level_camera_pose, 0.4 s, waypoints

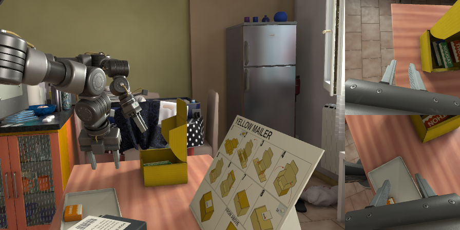R -212 296 1014, 2 90 44, 100 -1 -2, 60. L -135 278 1478, 46 88 -5, -11 0 -99, 30. Base. Camera 420, -1 15 99, 100 4 0
R447574503502590544600499498060 L466569620546588495489500401030 B500500500

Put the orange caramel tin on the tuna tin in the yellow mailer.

R431581483492590543598500518060
